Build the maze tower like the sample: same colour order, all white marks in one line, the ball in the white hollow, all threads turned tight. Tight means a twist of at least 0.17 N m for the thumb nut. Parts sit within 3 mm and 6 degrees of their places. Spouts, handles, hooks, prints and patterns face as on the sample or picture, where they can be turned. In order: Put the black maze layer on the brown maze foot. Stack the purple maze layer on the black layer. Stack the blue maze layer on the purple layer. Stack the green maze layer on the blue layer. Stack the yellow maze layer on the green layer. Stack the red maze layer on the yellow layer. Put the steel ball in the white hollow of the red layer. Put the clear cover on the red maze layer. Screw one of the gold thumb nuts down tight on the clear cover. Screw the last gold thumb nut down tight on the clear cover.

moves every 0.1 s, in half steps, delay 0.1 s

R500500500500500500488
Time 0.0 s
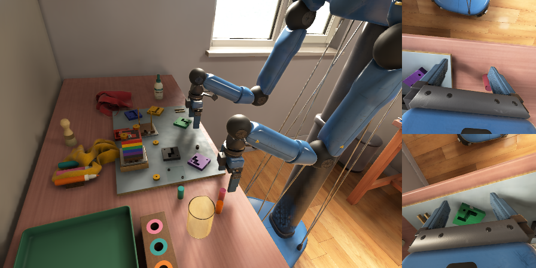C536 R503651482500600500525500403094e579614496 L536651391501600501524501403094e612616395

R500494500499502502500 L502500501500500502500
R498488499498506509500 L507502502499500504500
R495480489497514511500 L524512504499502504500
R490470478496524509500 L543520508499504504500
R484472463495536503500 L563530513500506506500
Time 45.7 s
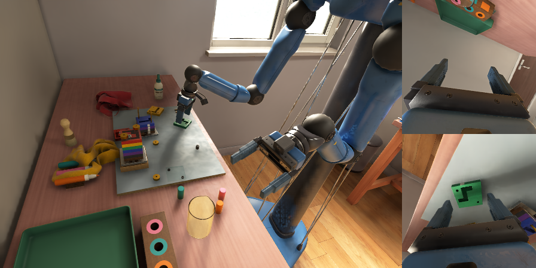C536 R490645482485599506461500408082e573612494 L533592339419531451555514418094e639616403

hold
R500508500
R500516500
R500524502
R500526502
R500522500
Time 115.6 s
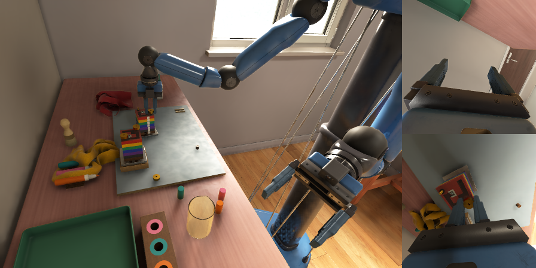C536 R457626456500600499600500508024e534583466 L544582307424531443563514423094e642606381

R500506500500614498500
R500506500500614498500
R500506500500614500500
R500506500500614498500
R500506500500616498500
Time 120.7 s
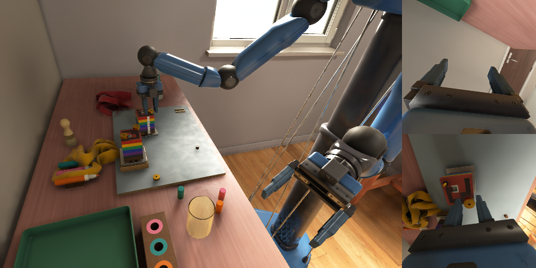C536 R456625456500600500582500558034e534583466 L543582307424531443563514423094e642606381

R502500500500384500500
R500498500500392500467
R500500500500432500500
hold
hold
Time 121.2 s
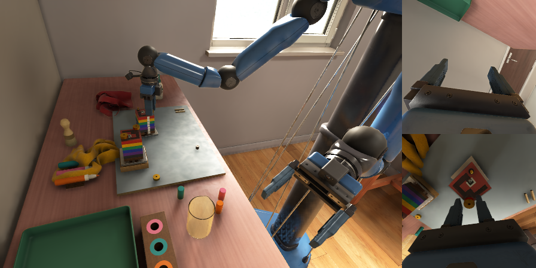C536 R457625456500600500510500600027e534583466 L543582307424531443563514423094e642606381

hold
hold
R500498500500508500500
R500500500500550500500
R500500500500594500500
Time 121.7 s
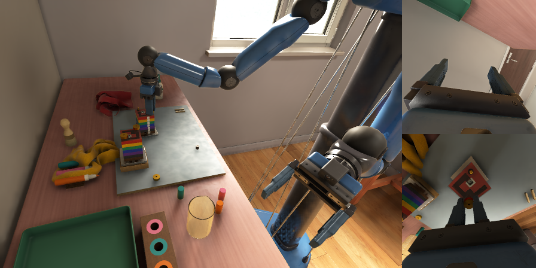C536 R457625456500600500518500598022e534583466 L543582307424531443563514423094e642606381

R500500500500612500500
R500500500500616500500
R500500500500616500500
R500500500500616500500
R500500500500616500500
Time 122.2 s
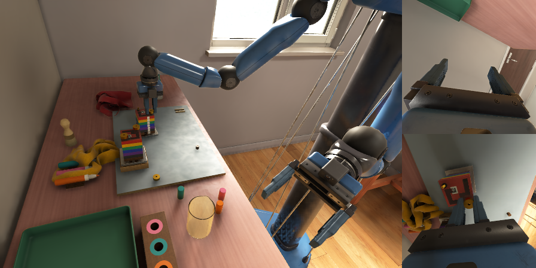C536 R457625456500600500595500531022e534583466 L543582307424531443563514423094e642606381

R500500500500616500500
R500500500500616500500
R500500500500618500500
R498500500500618500500
R498500500500616500500
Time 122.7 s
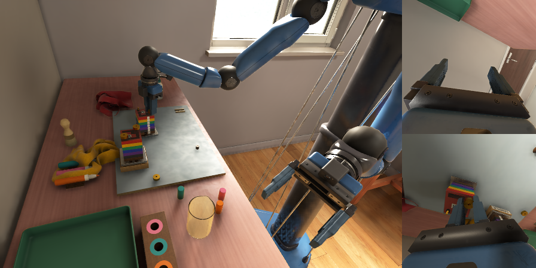C536 R457626456500600500569500427022e534584466 L544582307424531443563514423094e642606381

R498500500500616500500
R498500500500616500500
R498500500500616500500
R498500500498618500500
R498500500498616500500
